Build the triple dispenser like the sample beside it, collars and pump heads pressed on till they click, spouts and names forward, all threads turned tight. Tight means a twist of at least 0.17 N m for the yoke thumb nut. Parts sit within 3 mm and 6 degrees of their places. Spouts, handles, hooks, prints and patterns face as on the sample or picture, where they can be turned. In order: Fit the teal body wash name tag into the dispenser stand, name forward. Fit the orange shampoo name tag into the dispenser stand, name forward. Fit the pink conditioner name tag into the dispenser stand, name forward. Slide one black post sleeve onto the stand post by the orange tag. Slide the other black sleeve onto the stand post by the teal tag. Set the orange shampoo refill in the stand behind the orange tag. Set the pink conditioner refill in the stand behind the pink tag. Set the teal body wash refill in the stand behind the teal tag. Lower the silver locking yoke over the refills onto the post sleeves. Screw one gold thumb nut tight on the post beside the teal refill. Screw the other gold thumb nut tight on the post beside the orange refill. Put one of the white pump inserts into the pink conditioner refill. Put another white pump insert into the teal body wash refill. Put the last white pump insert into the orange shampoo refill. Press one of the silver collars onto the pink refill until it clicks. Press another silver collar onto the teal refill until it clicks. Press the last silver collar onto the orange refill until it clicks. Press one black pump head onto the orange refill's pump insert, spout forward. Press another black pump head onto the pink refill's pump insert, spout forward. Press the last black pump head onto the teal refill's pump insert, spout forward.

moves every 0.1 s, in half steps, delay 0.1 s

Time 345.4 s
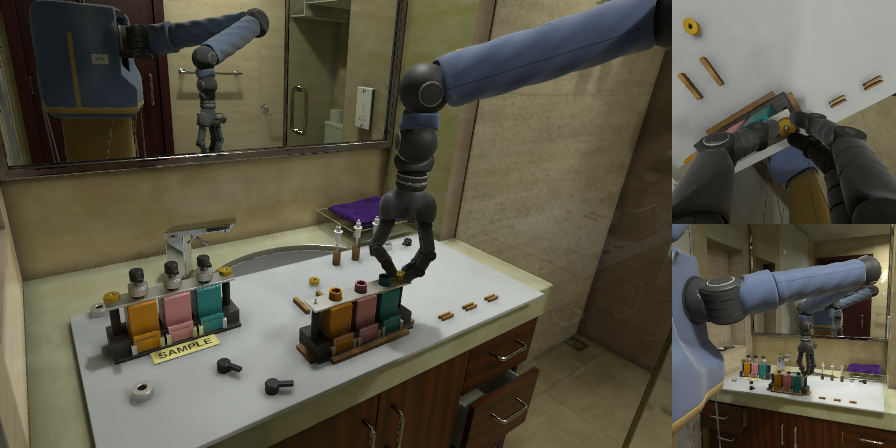C522 R538607453501600500600499496010t500483675i515516678m485516677e637479445

R502494498500554500500
R502494498500562500500e504508501
R502494498500560500500
R500494498500552500500
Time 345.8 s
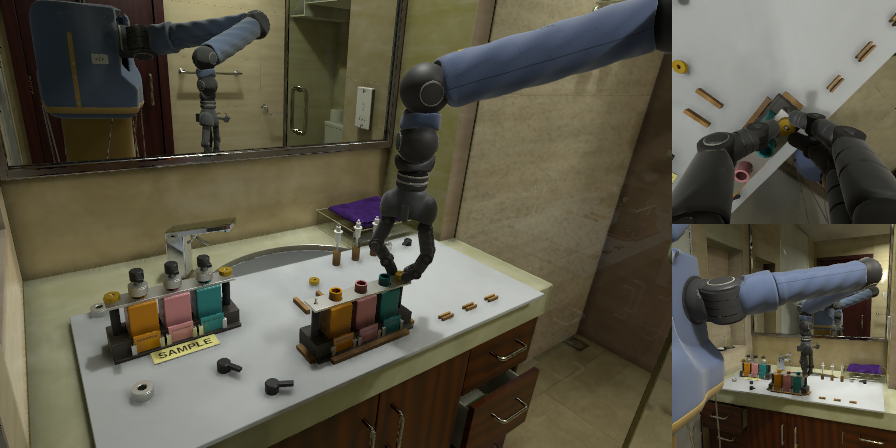C522 R538607454500600500591500458010t500483675i515515677m485516678e638480445

R499494496500532500500
hold
hold
Rt500521491i500484493m500482493
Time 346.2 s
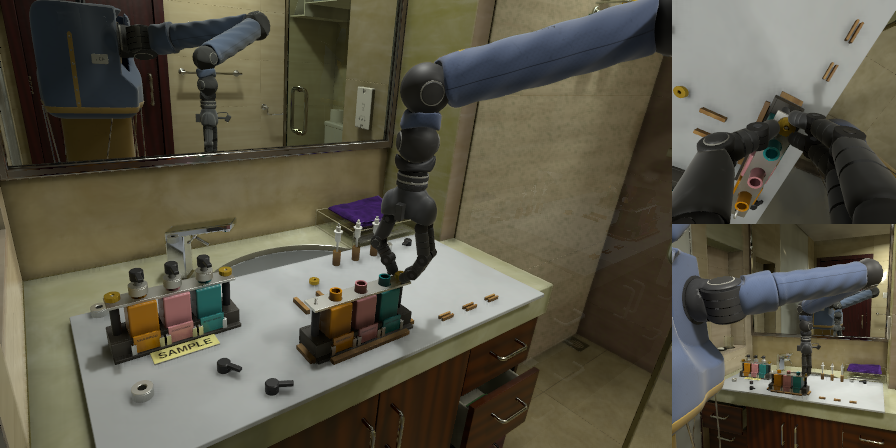C522 R538607454500600500584500446010t500483675i515515677m485516678e638481445

Rt500507497i500494498m500494498
Rt500499500i500501500m500501500
Rt500498500i500502500m500502500
Rt500498500i500503500m500503500
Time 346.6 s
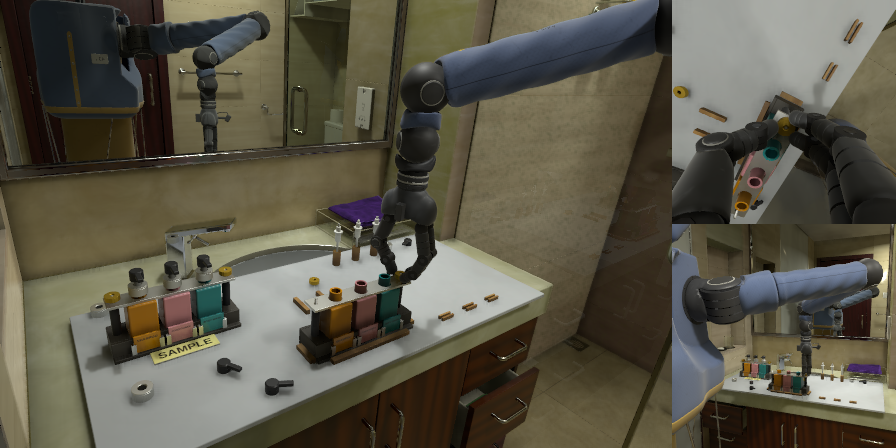C522 R538607454500600500584500446015t500480676i515516678m485518678e638481445

Rt500497500i500504500m500503500
Rt500494500i500509500m500505500
Ri500510500
Rt500497501
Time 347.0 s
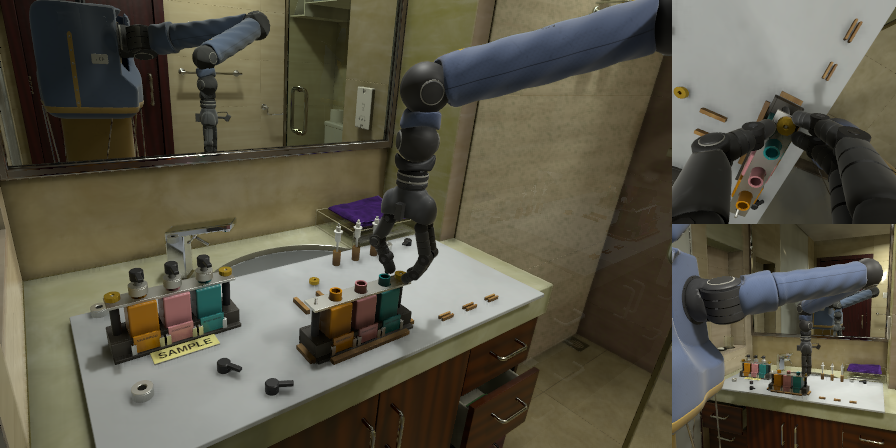C522 R538606453500600500584500445026t500475676i515523678m485523678e638481445

Ri500502500
Ri500499500
R502496498i500498500
hold
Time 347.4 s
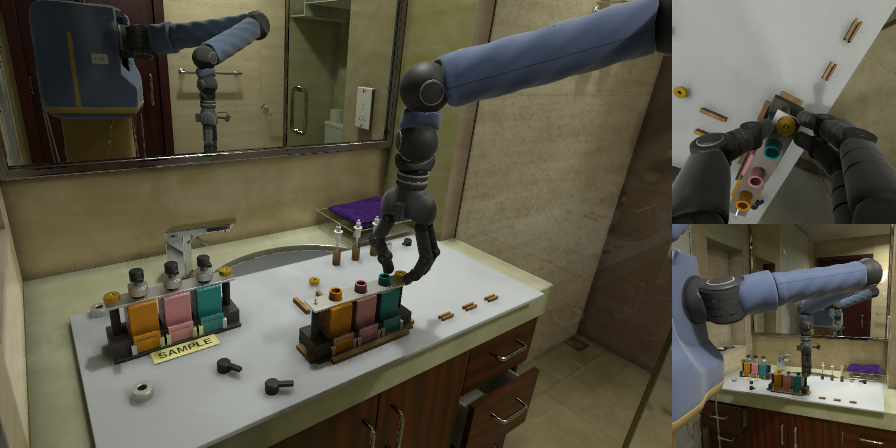C522 R538606453500600500584500445028t500474677i515525678m485524678e638481445

hold
R500496498
hold
hold
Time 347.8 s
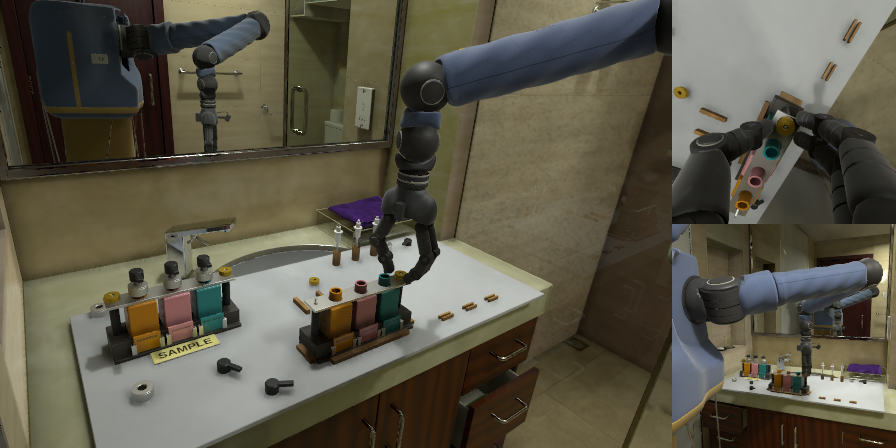C522 R538606454500600500584500445028t500474677i515525678m485524678e638481445

hold
hold
hold
hold
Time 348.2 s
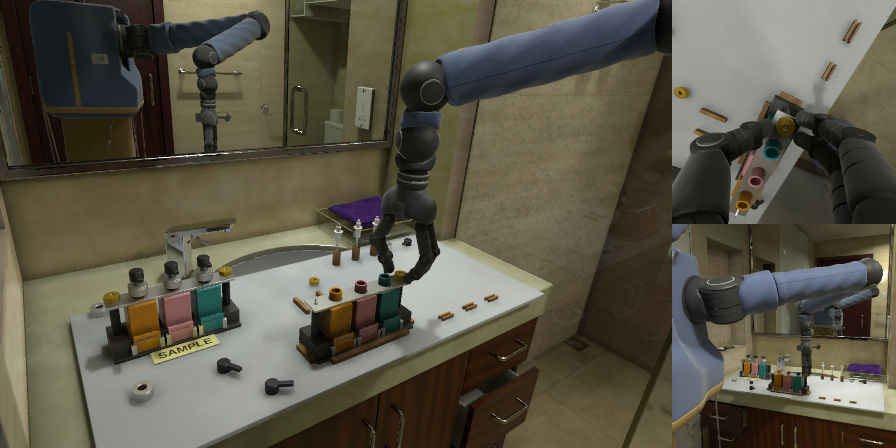C522 R538606454500600500584500445028t500474677i515525678m485524678e638481445

hold
R499480496t500494500i500506500m500506500
R500460498
R494446501500494500500
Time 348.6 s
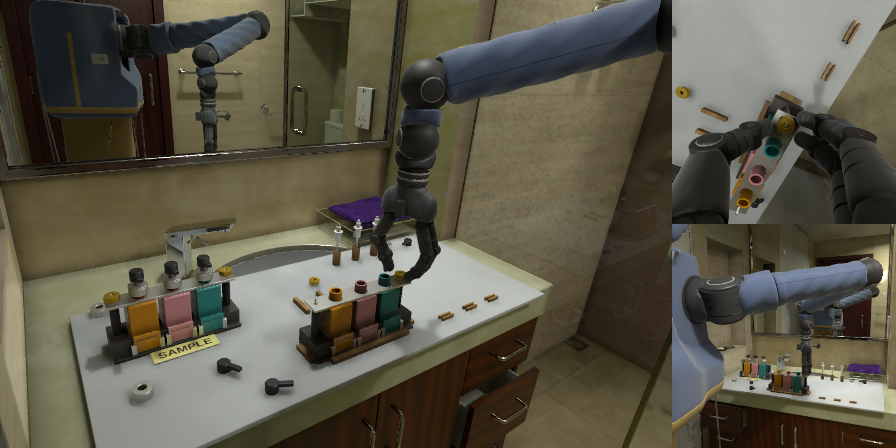C522 R538603454500600501584500445036t500470677i515528678m485528678e639480445

R485450507500488498500e485472497
R460478526500480498500m500501500
R436510546500474498500
R422538557500466500500
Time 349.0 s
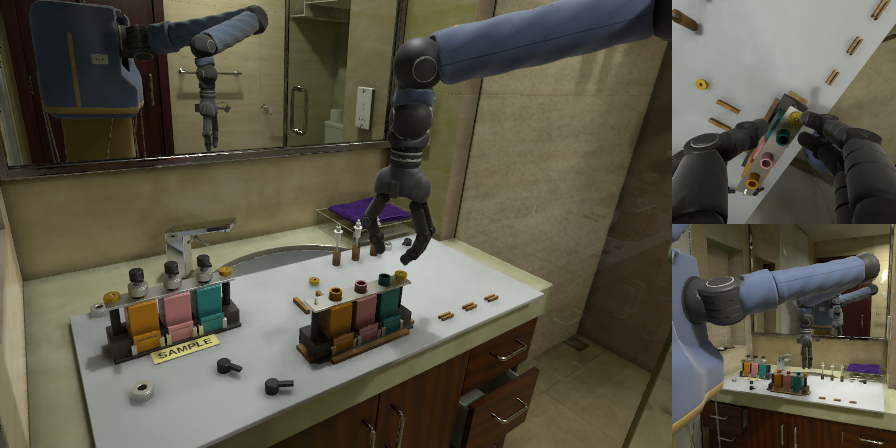C522 R531598459501600500590499457040t500468677i515531678m485530678e630476446

R415550562502460500500e400512518
R415554564502458502500e393516516
R417554562502458502500e392522512
R417556562502458502500e391528508
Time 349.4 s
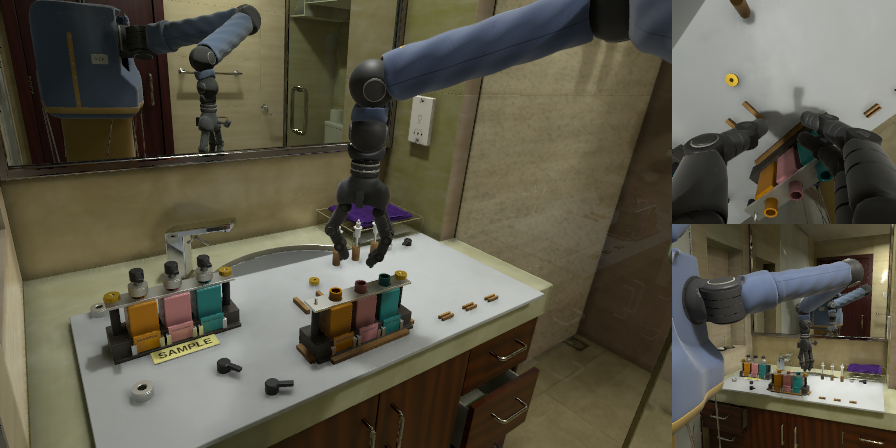C522 R513610473502600499599498485040t500468677i515531678m485530678e608478449

R419554561502462502500e393540505
R424548556502468502500e411560506
R435544550502474502500e423564503
R454532534502482502500e443544499
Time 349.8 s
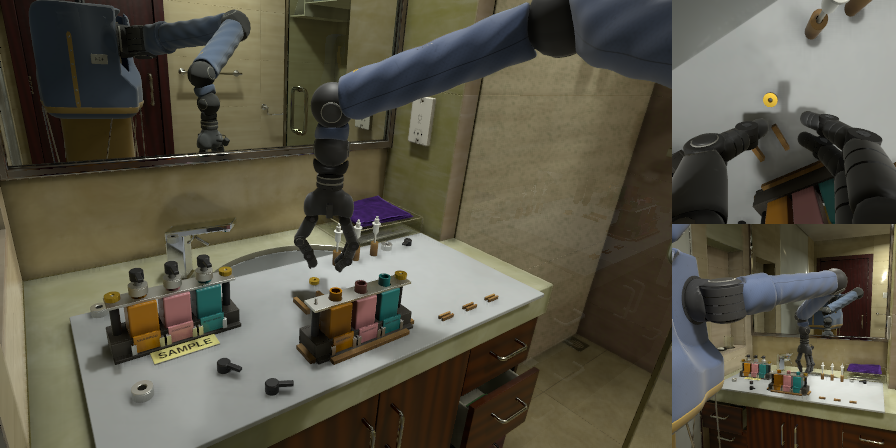C522 R496621485502600499600498509040t500468677i515531678m485530678e588488449

R471518520502490502500e463522497
R487504509
hold
hold
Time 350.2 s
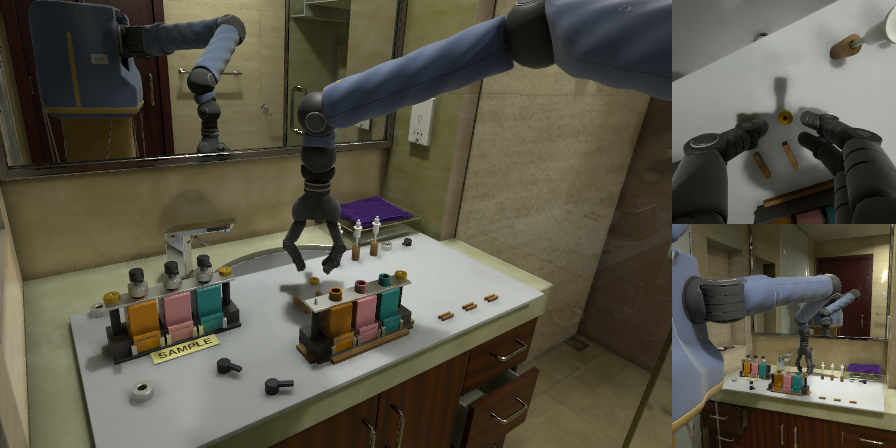C522 R493623488501600500599499514040t500468677i515531678m485530678e583490449

R499498496
hold
hold
R500510498t500505500i500495500m500494500
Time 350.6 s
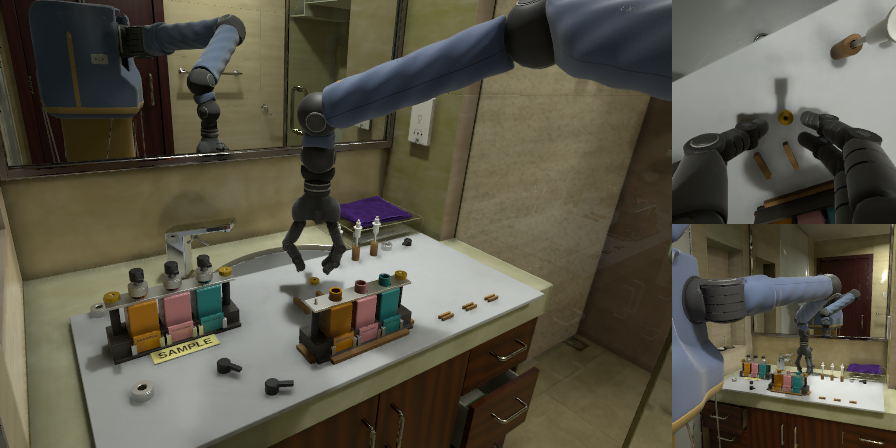C522 R492624488501600500599499514040t500468677i515531678m485530678e583490449

R500522498e496532503
R501532496t500505500m500494500e503550505
R502532498t500505500i500495500m500494500e499550504
R502526498t500505500i500495500m500494500e492534502
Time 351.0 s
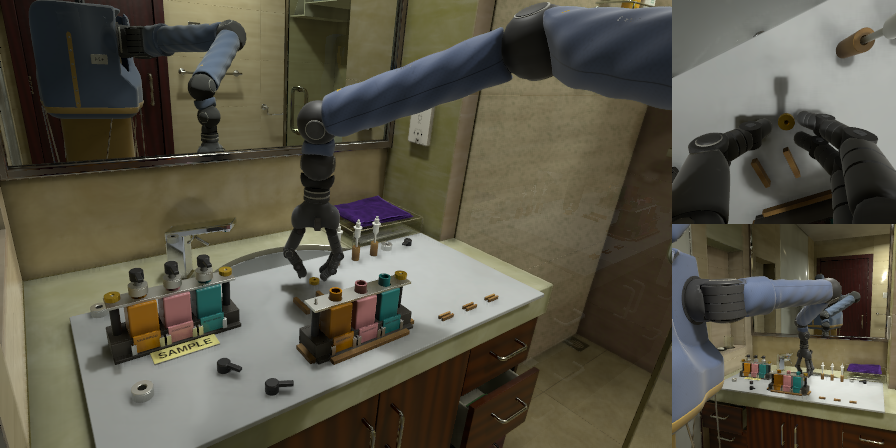C522 R492630488501600500599499514028t500474677i515525678m485523678e583497450

R499516496t500505500m500494500e490520500
R499506496t500505500i500495500m500494500e492512500
Rt500505500i500495500m500494500
Rt500500499i500495500m500499500
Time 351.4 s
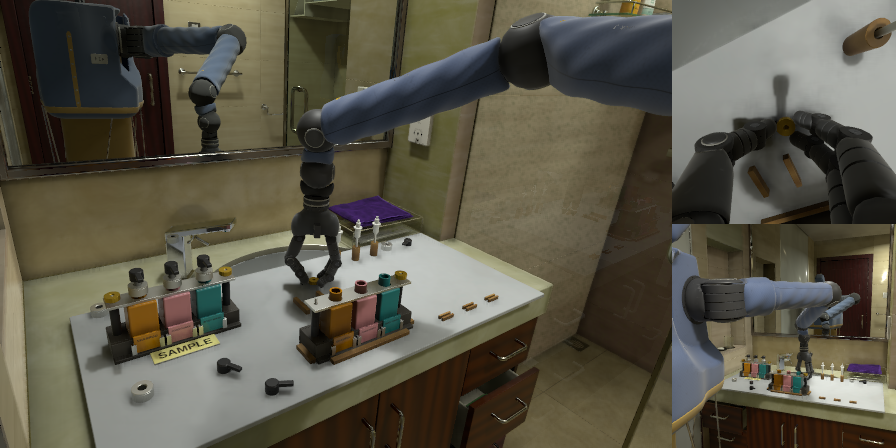C522 R492632488501600500599499514017t500479677i515520678m485518679e583498450

Rt500500499i500495500
R501498496t500505498i500498499m500496498
R500484488502496502500t500510498i500498499m500493498
R501468475502490502500t500513496i500495498m500491497
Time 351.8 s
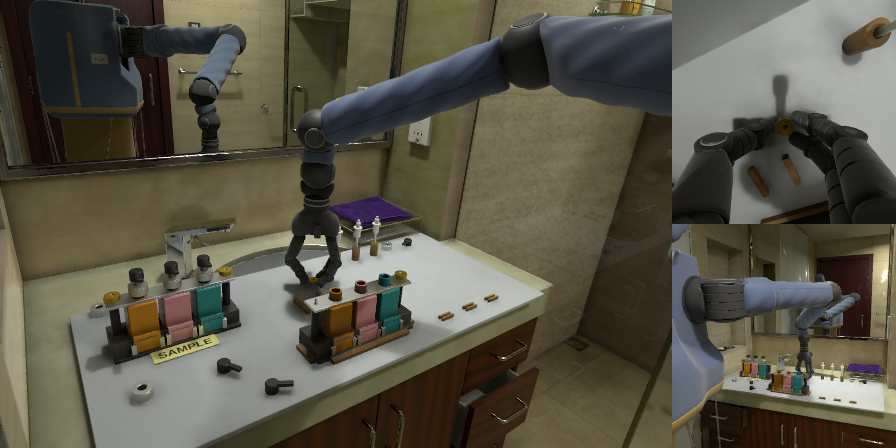C522 R492632487501600500599499515015t500480676i515518678m485517678e583498450

R503448446500472500500t500508498i500496498m500493498
R504440418500452500500i500495498
R503438402502436500500
R504442397502426498500t500508497i500494498m500492497
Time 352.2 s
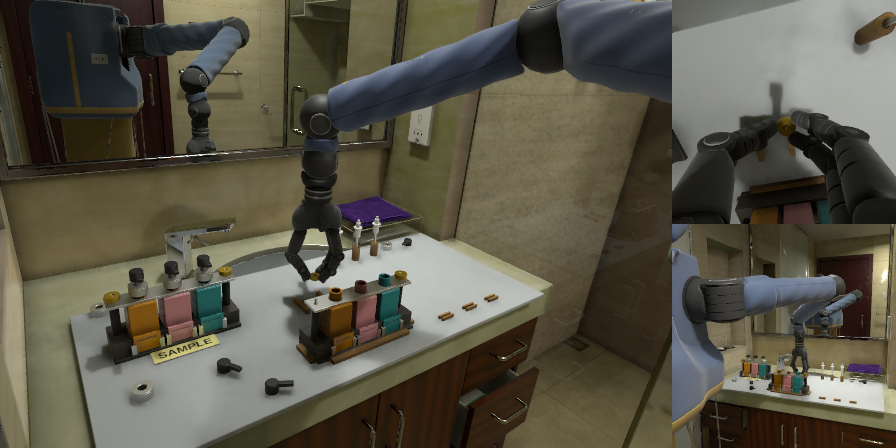C522 R493621473500600502590499544014t500481677i515518678m485517678e590488450

R502446400500422498500t500509496e504444491
R501448404500422498500t500510496i500493498m500491497
R503448404500420498500
R505448403500422498500
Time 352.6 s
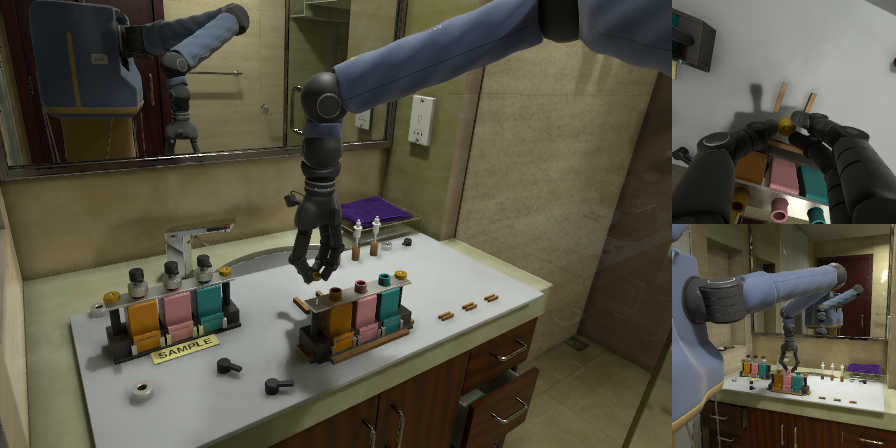C522 R494611453500600503552497585014t500481676i515518678m485517678e592476448

R506448399499422496500
R504448397499424496500
R503454402500434498500e489458486
R503464412500448498500
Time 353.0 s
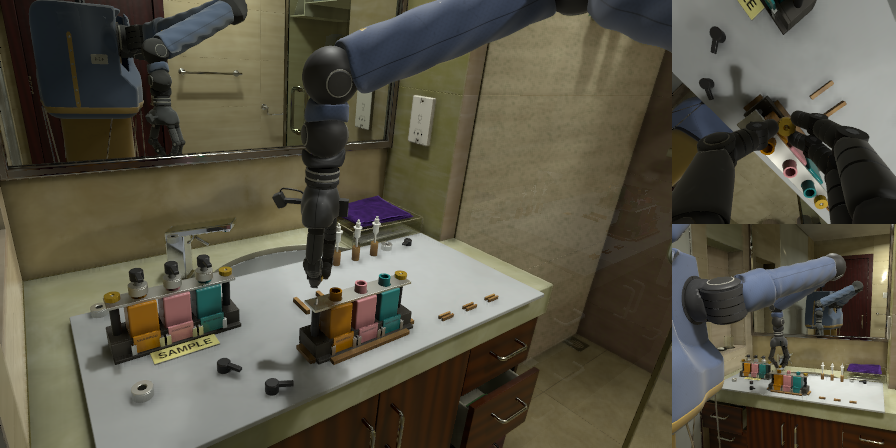C522 R495601433500600504501496600014t500481676i515518678m485517678e591466445

R502484438500466498500
R501500465498480498500
R501506485t500507498i500494498m500492498
Rt500506498i500495498m500494498
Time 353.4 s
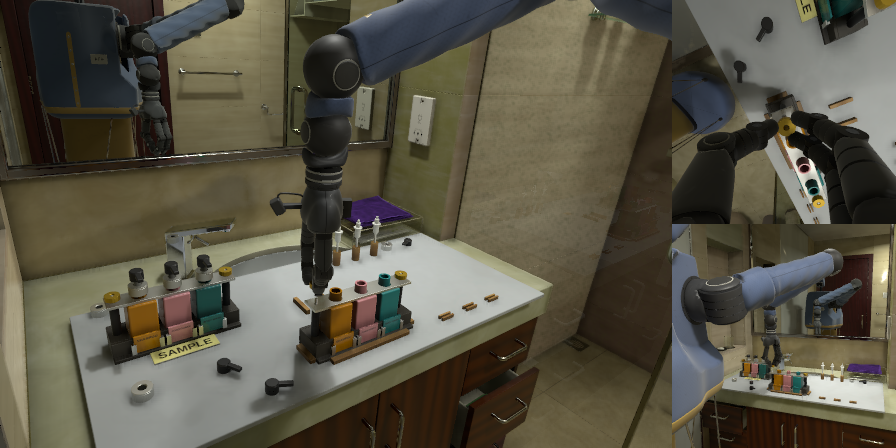C522 R496600424500600503484497599014t500481676i515518678m485517678e590464444

R499496496
Ri500496498
hold
hold
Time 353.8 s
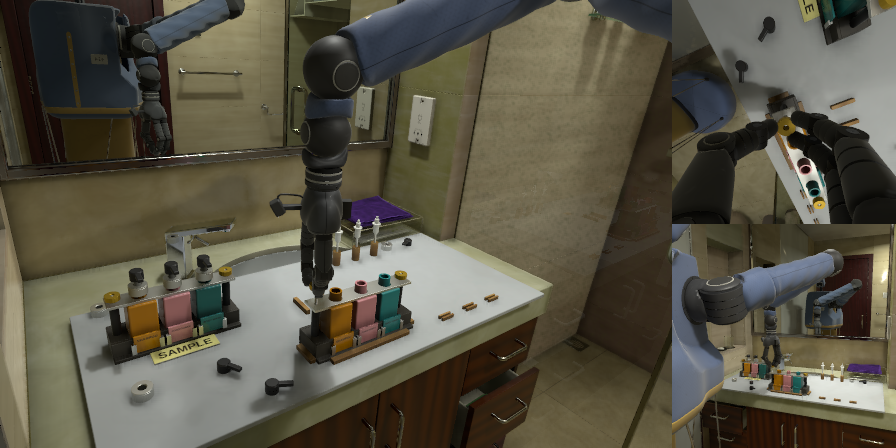C522 R496600424500600503484497599014t500481677i515518677m485517679e590464444

R500502498
R500508498
R500512498
R500512498500502500500
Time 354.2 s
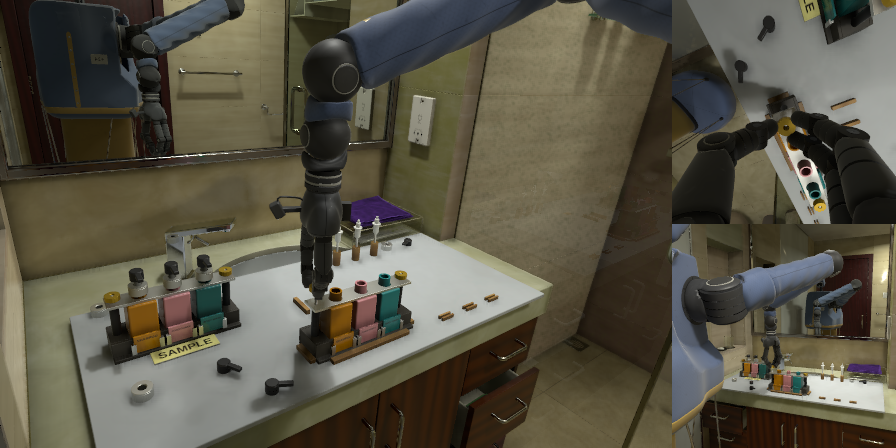C522 R496601424500600503484497599014t500481677i515518677m485517679e589465444

R500510498
R501510496
R501508496
R499506496
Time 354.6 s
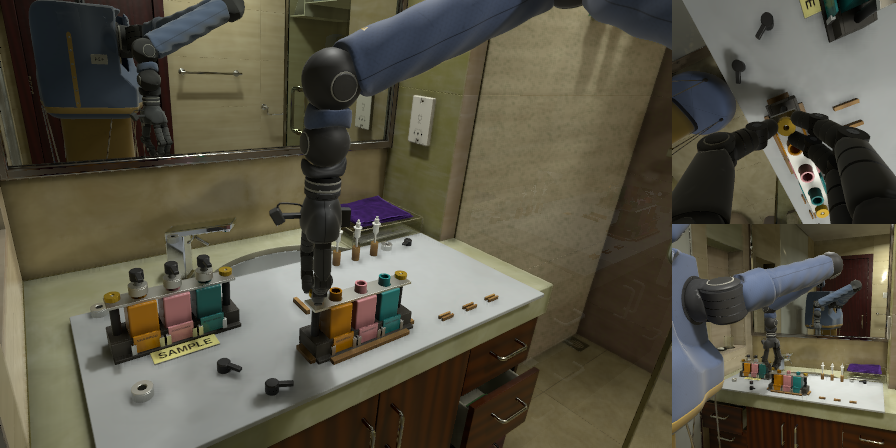C522 R496604424500600503485497599014t500481677i515518677m485517678e588467445

R500502498
R500500498
hold
hold
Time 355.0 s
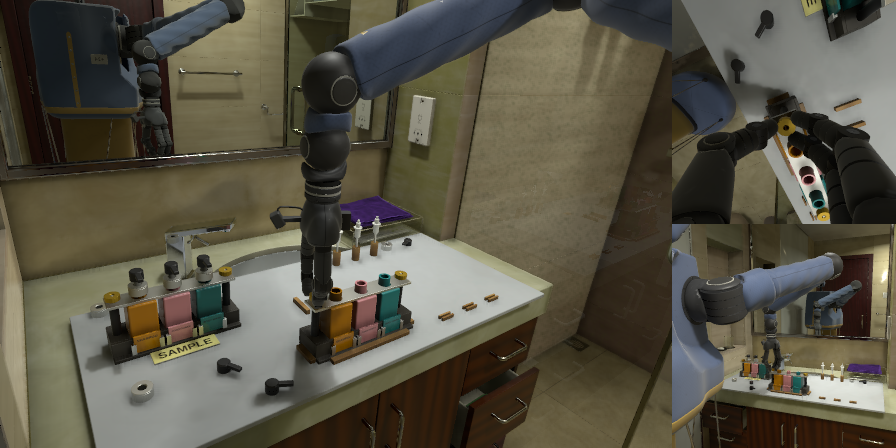C522 R496605424500600503485497599014t500481677i515518677m485517678e588467445

R500500498
R500504498500504500500
R498504498498528500500
R498500498498556500500e503516505
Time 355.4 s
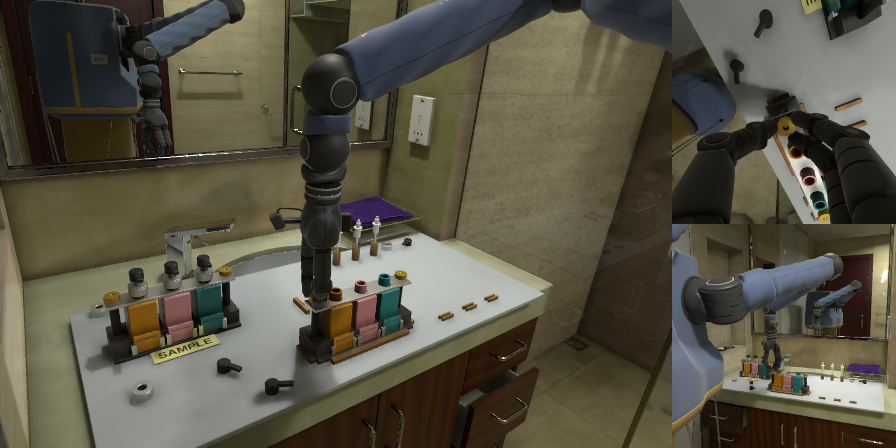C522 R496606424500600502492498600014t500481677i515518677m485517678e588469445

R498498498498580500500t500508497i500495499m500493498
R498498498498594500500t500509496m500493497
R498500498500600500500t500510496i500495498m500492497e506526507
R498500498500600500500
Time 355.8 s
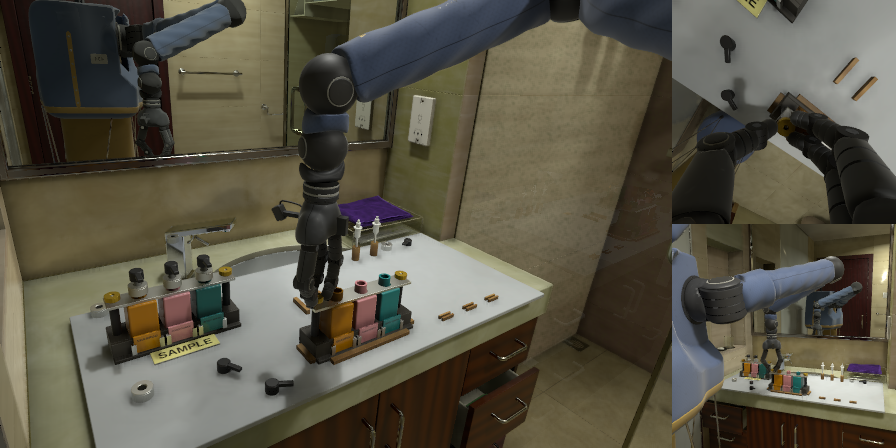C522 R495606424501600501553499585013t500481676i515517677m485516678e589472446

R498500498500600502500i500495498
R498498500500600502500e509524506
R498498500500602500500
R498498500500600500500
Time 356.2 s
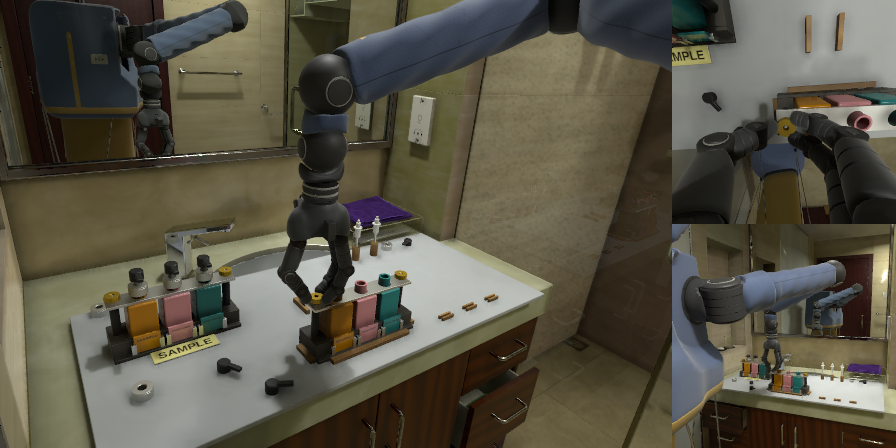C522 R495606425501600501596499529013t500481676i515517677m485516678e590477447

R500498500500602500500e509524506
R500500500500600500500
R502500500500602502500
R502500500500600502500e513524505
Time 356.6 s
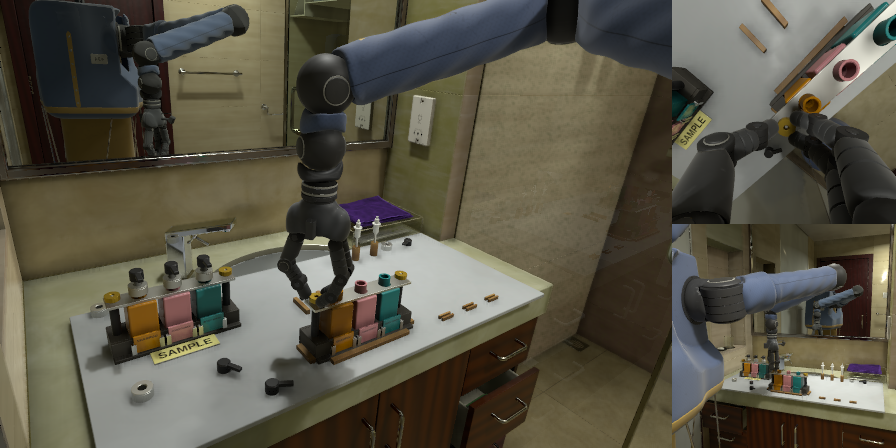C522 R495606425501600501590500457013t500482676i515517677m485517678e592481449

R502498500500600500500
R502498500500600500500
R502498500502600500500e509518504
R502498498502598500500e502508502
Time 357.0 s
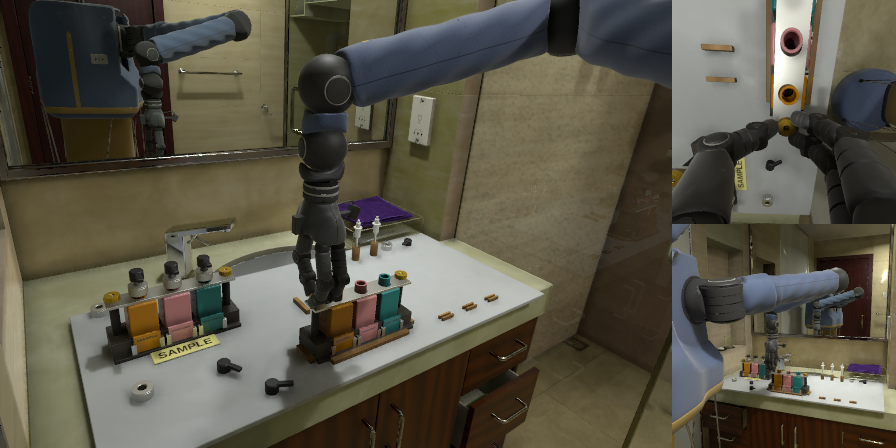C522 R495606426501600501539500408013t500482676i515517677m485517678e594485449

R502498498500586500500e495488497
R502498498500572500500e500484498
R502498498500544500500
hold
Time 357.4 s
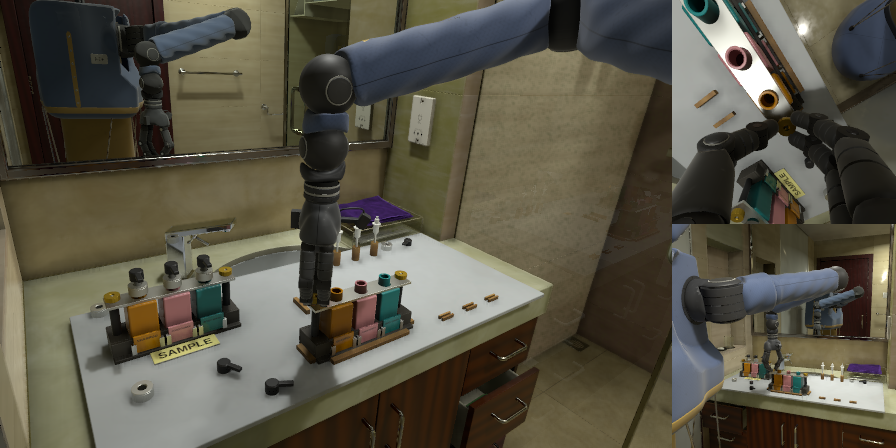C522 R496606426501600501489501401013t500482676i515518677m485517678e593482449

hold
hold
Rt500504498i500497499m500495498
Rt500501500i500499500m500499500
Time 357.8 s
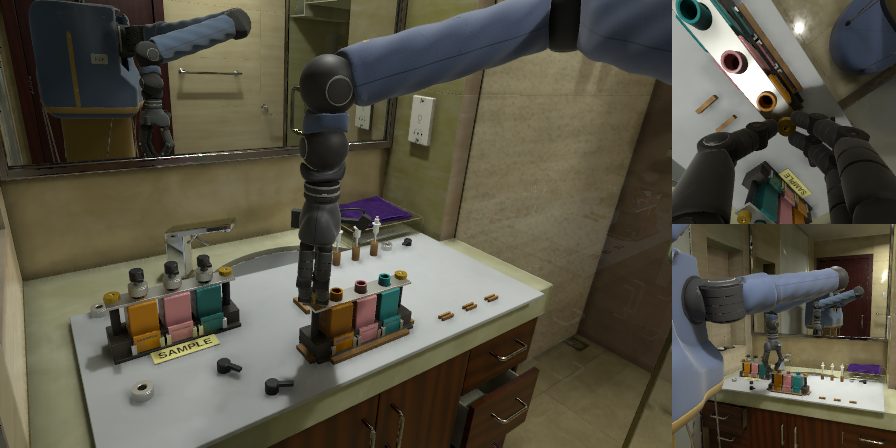C522 R496606426501600501488501401013t500481676i515518677m485517678e593483449

Rt500499500i500502500m500501500
Rt500497500i500503500m500503500
Rt500496500i500504500m500504500
hold
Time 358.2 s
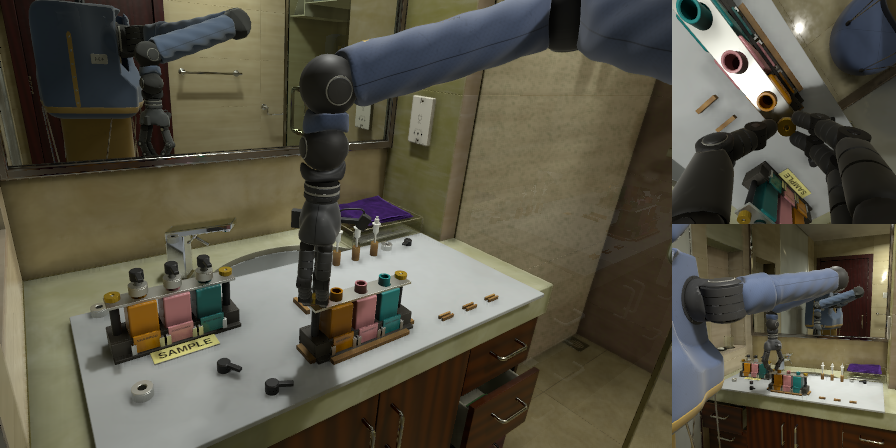C522 R496606426501600501488501401019t500478676i515520677m485520678e593483449

Rm500503500
Ri500499500
R499494496500486500500i500499500m500502500
R497488496500462500500i500500501
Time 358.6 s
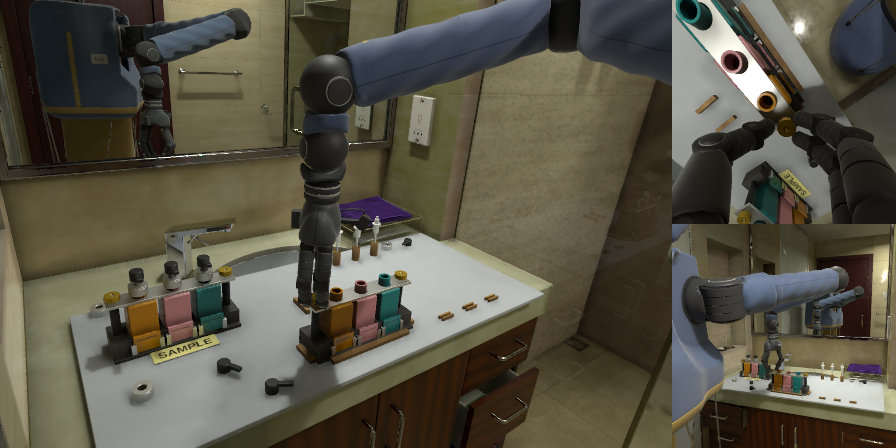C522 R496606426501600501492501400023t500477677i515521677m485522678e593482449

R497482496502438500500t500499500e497482496
R497480496502420500500i500501500e495478495
R497484496500412500500i500501500e497478495
R499492496500410500500e499482496
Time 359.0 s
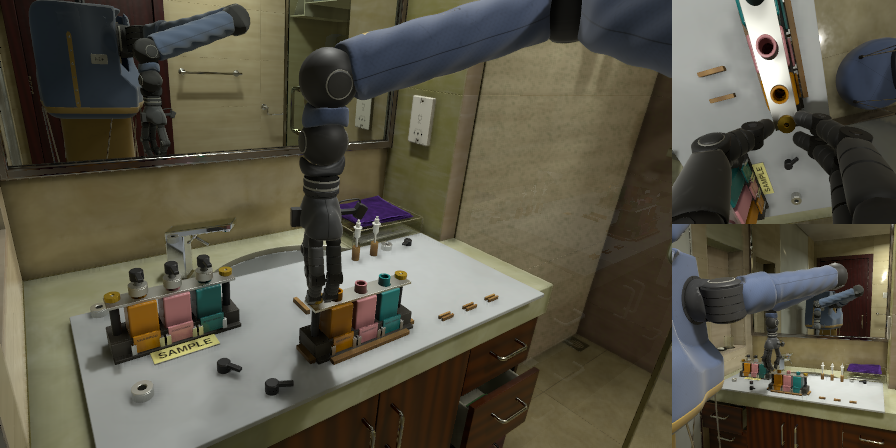C522 R495603426501600501544501410025t500476677i515522678m485523678e592478448

R497496496500410500500e495486497
R497496496500410500500
R499498496500410500500
R499498494500410500500e493484495
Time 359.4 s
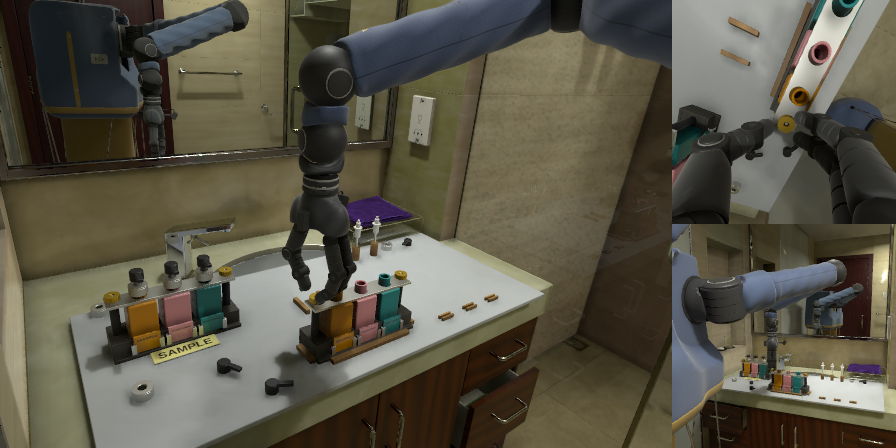C522 R495603425501600501590500456025t500476677i515523678m485523678e592475447

R499496494500410500500
R499496494500410500500
R501498494500410500500
R501496496502408500500e493482493
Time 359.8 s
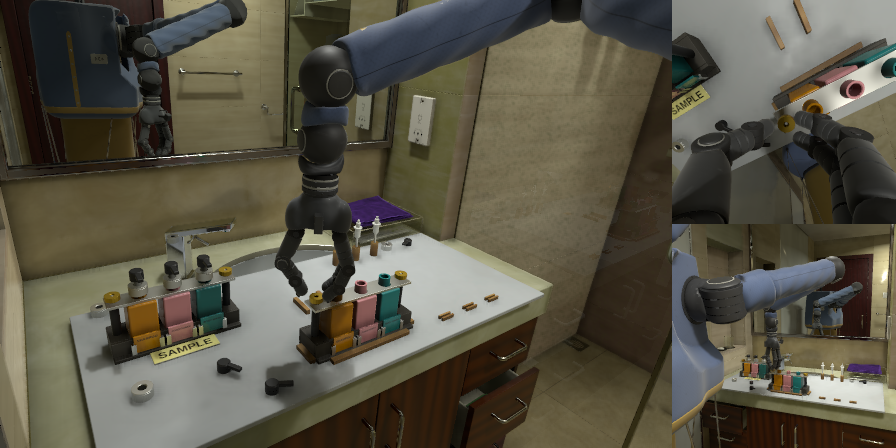C522 R495603425501600501598499520025t500476677i515523678m485523678e590471446

R501496496502408500500
R499496494500410500500
R501498496500410500500e495484495
R502496498500412500500e505508503
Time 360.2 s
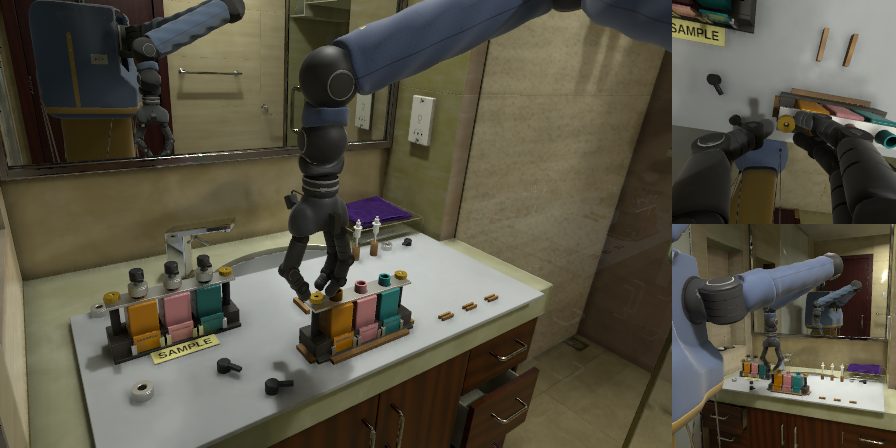C522 R495603424501600501565499576025t500476677i515523678m485523678e588466444

R501496496500410500500
R504500497500410498500
R502496498500414500500
R501496496500426500500
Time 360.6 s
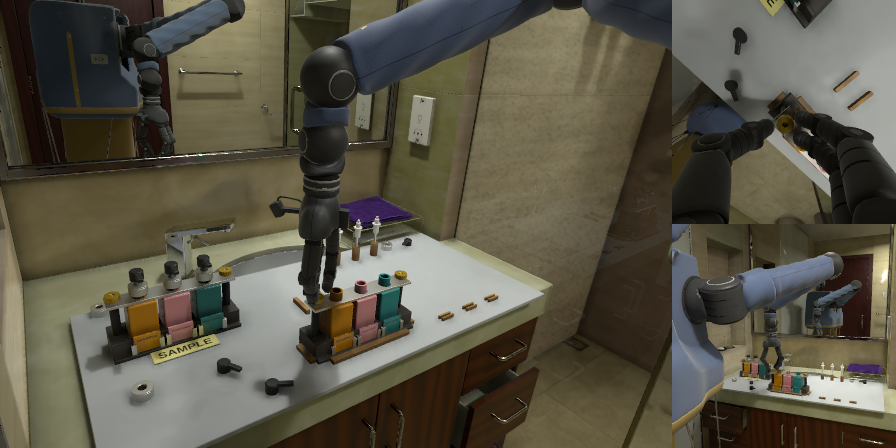C522 R495603424501600501506499600025t500476677i515523678m485523678e589466444

R501498496500448500500
R501498496500474500500
hold
hold
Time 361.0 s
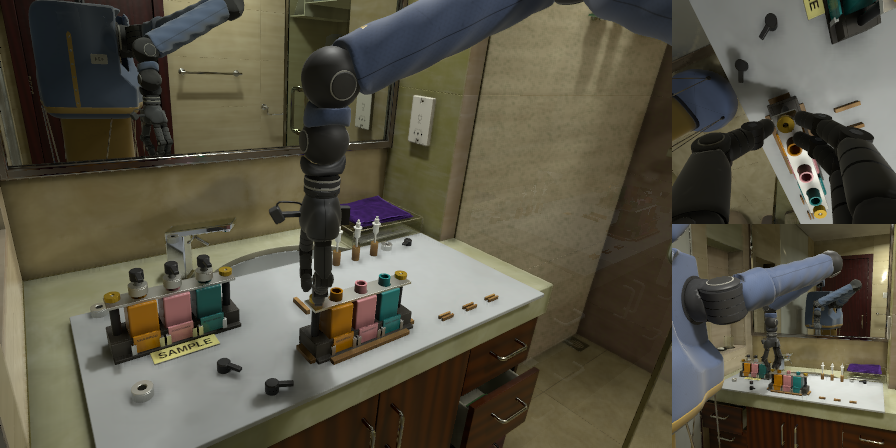C522 R496603424500600501482499598025t500476677i515523678m485523678e589465444

R500496498
R500502498t500505500i500495500m500494500
R502512498
R502514498t500505500i500495500
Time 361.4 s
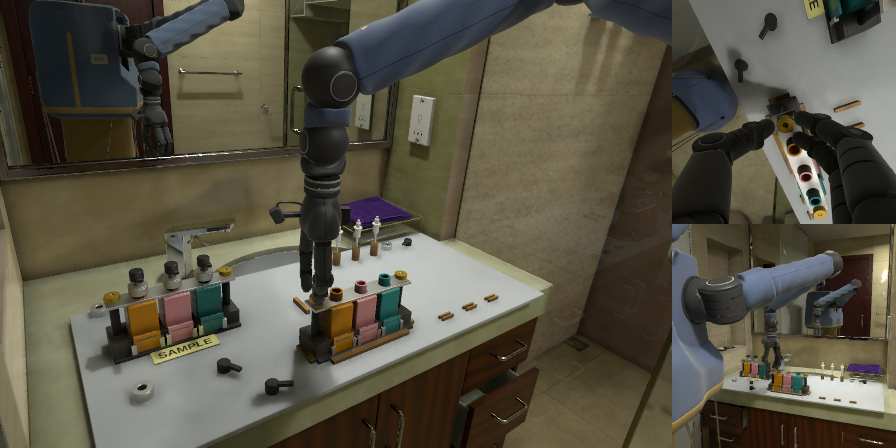C522 R496604424501600501482499598018t500479677i515520678m485520679e588466444

R500510498t500507498i500495498m500494498
R500504498502514500500t500512495i500490496m500490496
R499502496502538500500i500492497m500492496
R498502498500562500500t500512496i500492498m500492497
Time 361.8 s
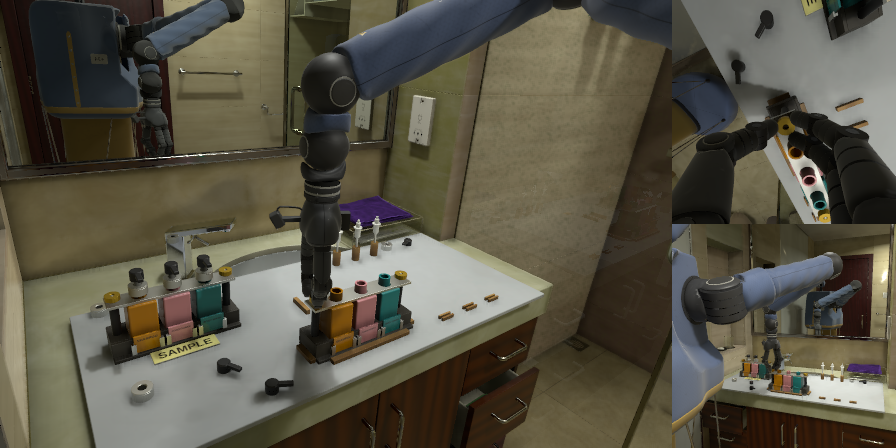C522 R496605424501600501494499600013t500482676i515517677m485517677e588467445

R498502498500580500500t500513495i500490497m500490497e506522507
R498502498500590500500t500516494i500488496m500488496
R498502498500592500500t500515494i500489496m500489496
R498502500500594500500t500511496i500492497m500492497e506526507
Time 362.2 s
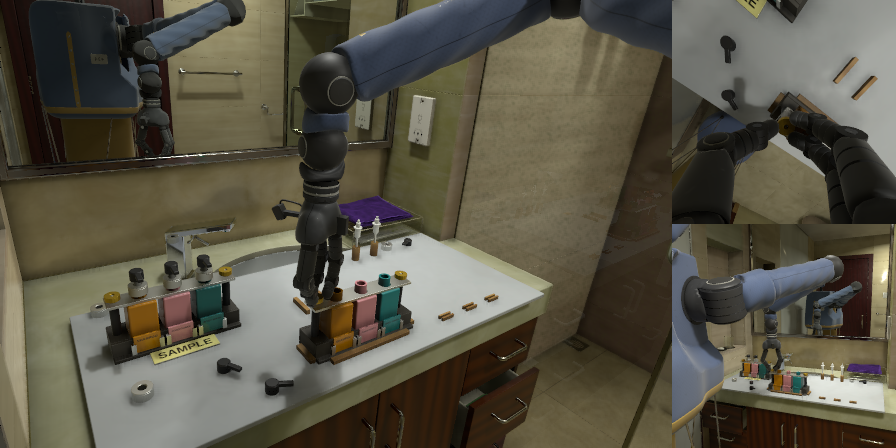C522 R495605424501600501553499585011t500482676i515516677m485516677e589472446

R498502500500592500500t500507498i500495499m500495499
R498502500502592500500t500503499i500498499m500498499
R500502500502592500500e506524507
R500502500500592500500i500498499
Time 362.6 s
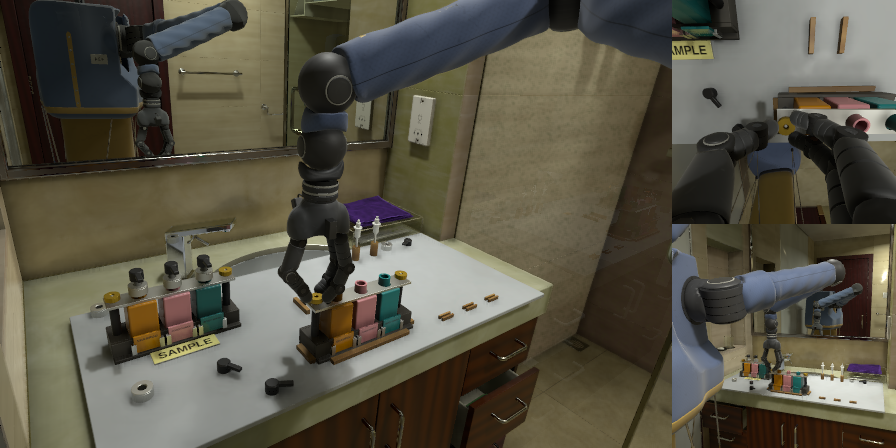C522 R495605425501600501594499535014t500481676i515517677m485517678e590476447

R500502502500592500500m500497499
R500502502502592500500e505522505
R502502500502592500500i500498500
R502502500500592500500e507522505
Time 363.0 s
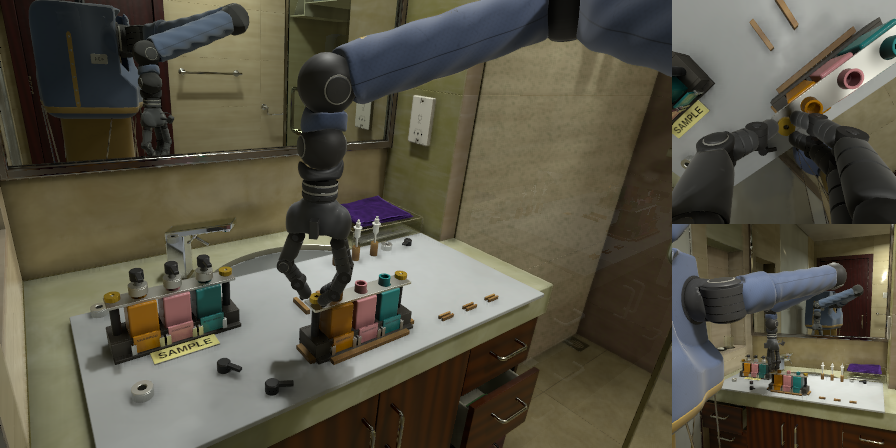C522 R495605425501600501595499470014t500481676i515517677m485518678e592479448

R502502500500592500500
R502502500500592500500i500496499e507520505
R502502500500592500500t500505499m500496499
R504502499502592500500
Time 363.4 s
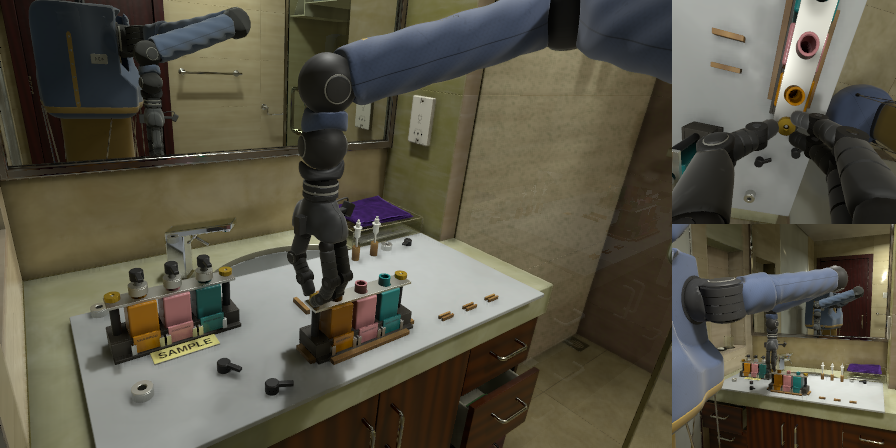C522 R495605426501600500557500418014t500482676i515518678m485518678e593483449

R504502499502592500500e498496498
R504502497500584500500e499478496
R502502498500574500500t500506498i500494499m500494499
R502502498500554500500i500494498
